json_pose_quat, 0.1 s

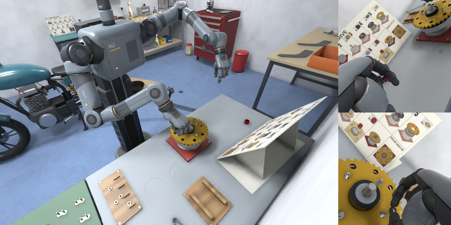R 562 -102 127, 0 0 -100, 100 1 0, 3, tips 17 31 108, 25 56 110, 6 45 65, -13 42 58. L 517 347 184, 0 0 -100, -76 65 0, 36, tips 17 -10 124, 27 -82 125, 6 -44 75, -13 -40 67. Base. Camera 851 -485 668, -51 56 -66, 77 63 -6
{"right": {"position": [0.562, -0.102, 0.127], "rotation": [0.001, 0.702, 0.712, 0.000], "gripper": 0.003, "thumb": [0.017, 0.031, 0.108], "index": [0.025, 0.056, 0.110], "middle": [0.006, 0.045, 0.065], "ring": [-0.013, 0.042, 0.058]}, "left": {"position": [0.517, 0.347, 0.184], "rotation": [0.002, 0.419, -0.908, 0.002], "gripper": 0.036, "thumb": [0.017, -0.010, 0.124], "index": [0.027, -0.082, 0.125], "middle": [0.006, -0.044, 0.075], "ring": [-0.013, -0.040, 0.067]}, "base": [0.000, 0.000, 0.000]}

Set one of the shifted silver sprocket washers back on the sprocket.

{"right": {"position": [0.563, -0.101, 0.119], "rotation": [0.001, 0.697, 0.717, 0.001], "gripper": 0.000, "thumb": [0.018, 0.036, 0.106], "index": [0.025, 0.052, 0.107], "ring": [-0.013, 0.041, 0.059]}, "left": {"thumb": [0.016, -0.010, 0.124], "index": [0.026, -0.082, 0.125]}}
